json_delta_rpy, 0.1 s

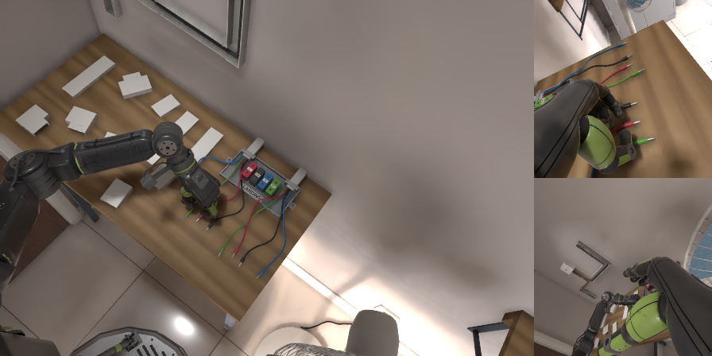R 307 -168 384, -11 99 -1, 99 11 -1, 96, tips 15 -12 123, 21 106 124, 4 106 125, -13 107 122, -28 104 102. L 486 243 28, -19 -7 -98, -43 90 1, 7, tips 17 -31 107, 18 -63 108, 6 -43 74, -10 -41 66, -21 -39 60. Base. Camera 321 -88 1043, 33 27 -90, 80 -59 11

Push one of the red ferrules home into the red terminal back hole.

{"left": {"position": {"x": 0.6, "y": -0.4, "z": -2.9}}}
